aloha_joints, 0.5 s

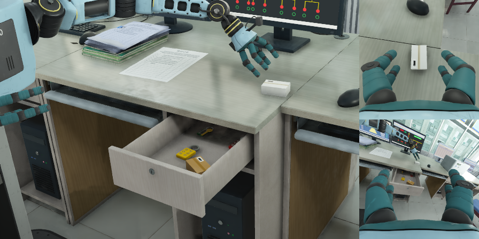R joints 2 49 5 131 121 -57 19, 388 -105 399, 18 98 -7, 92 -14 36, 112, tips 19 -66 131, 19 66 131, -19 66 131, -19 -66 131. L joints 53 85 -61 63 -74 40 -112, 538 672 229, 69 10 -72, 15 -99 0, 86, tips 19 51 131, 19 -51 131, -19 -51 131, -19 51 132. Torso joints 589. Camera 1237 -691 841, -54 70 -46, 81 58 -7
[0.931, 1.476, -1.065, 1.096, -1.293, 0.692, -1.952, 0.77, 0.019, 0.051, 0.131, 0.019, -0.051, 0.131, -0.019, -0.051, 0.131, -0.019, 0.051, 0.132, 0.034, 0.849, 0.082, 2.292, 2.116, -0.996, 0.338, 1.00, 0.019, -0.066, 0.131, 0.019, 0.066, 0.131, -0.019, 0.066, 0.131, -0.019, -0.066, 0.131, 0.589]

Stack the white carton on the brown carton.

[0.947, 1.388, -1.057, 0.991, -1.313, 0.698, -1.989, 0.66, 0.019, 0.045, 0.132, 0.019, -0.045, 0.132, -0.019, -0.047, 0.131, -0.019, 0.044, 0.132, 0.036, 0.849, 0.080, 2.290, 2.116, -0.996, 0.338, 1.00, 0.019, -0.066, 0.131, 0.019, 0.066, 0.131, -0.019, 0.066, 0.131, -0.019, -0.066, 0.131, 0.589]
